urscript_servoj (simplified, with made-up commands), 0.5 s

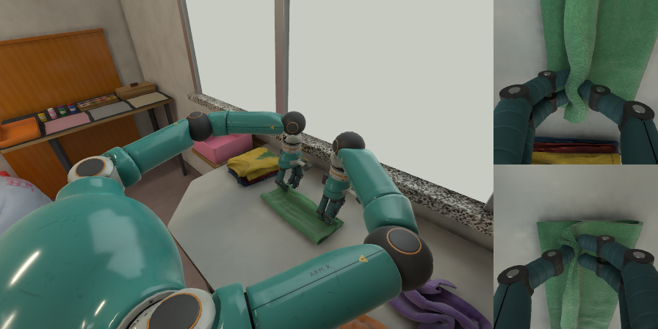R joints 117 52 -70 77 -83 98 50, 590 -132 41, -12 2 -99, -99 -4 12, 2, tips 0 -9 143, 12 10 145, -12 10 145. L joints 124 40 -77 66 -82 94 -131, 607 50 40, -9 0 -100, -99 8 9, 2, tips 0 10 144, 12 -9 146, -12 -9 145. Torso joints 279. Base. Camera 106 -402 598, 49 67 -56, 77 -63 -8
right: servoj([2.0434, 0.9138, -1.2173, 1.3492, -1.4532, 1.7048, 0.8712])
right: rq_move(251)
right: set_thumb([0.000, -0.009, 0.143])
right: set_index([0.012, 0.010, 0.145])
right: set_middle([-0.012, 0.010, 0.145])
left: servoj([2.1599, 0.6902, -1.3370, 1.1473, -1.4308, 1.6433, -2.2790])
left: rq_move(251)
left: set_thumb([0.000, 0.010, 0.144])
left: set_index([0.012, -0.009, 0.146])
left: set_middle([-0.012, -0.009, 0.145])
set_torso([0.279])
set_base([0.000, 0.000, 0.0000])

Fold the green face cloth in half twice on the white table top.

right: servoj([2.0480, 0.9155, -1.2148, 1.3523, -1.4509, 1.7095, 0.8749])
right: rq_move(255)
right: set_thumb([0.000, -0.005, 0.141])
right: set_index([0.012, 0.007, 0.144])
right: set_middle([-0.012, 0.008, 0.144])
left: servoj([2.1635, 0.7007, -1.3335, 1.1703, -1.4275, 1.6467, -2.2652])
left: rq_move(255)
left: set_thumb([0.000, 0.005, 0.142])
left: set_index([0.012, -0.005, 0.144])
left: set_middle([-0.012, -0.004, 0.143])
